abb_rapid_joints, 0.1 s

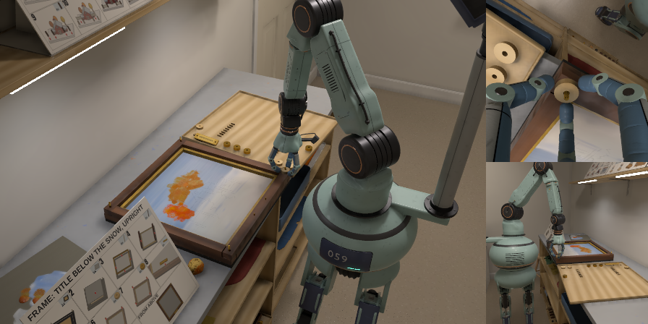R joints 125 36 134 25 15 -149, -217 -287 66, 1 -1 -100, 100 0 1, 33, tips 0 -25 146, 21 12 146, -21 12 146. Torso joints 299. Base. Camera 1134 147 1110, -74 -33 -59, -41 91 1
MoveAbsJ [125.0,35.6,134.5,24.8,14.6,-148.9], vmax, fine, tool0;
g_MoveTo 32.8;
Set_thumb [0.0,-25.1,146.4];
Set_index [20.6,11.6,146.2];
Set_middle [-21.4,11.8,145.9];
Set_torso [299.1];
Set_base [0.0,0.0,0.0];

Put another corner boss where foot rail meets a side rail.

MoveAbsJ [125.2,34.1,134.6,22.7,15.9,-146.9], vmax, fine, tool0;
g_MoveTo 33.6;
Set_thumb [0.0,-24.9,146.4];
Set_index [20.4,11.6,146.1];
Set_middle [-22.0,12.1,146.0];
Set_base [0.1,0.1,0.0];
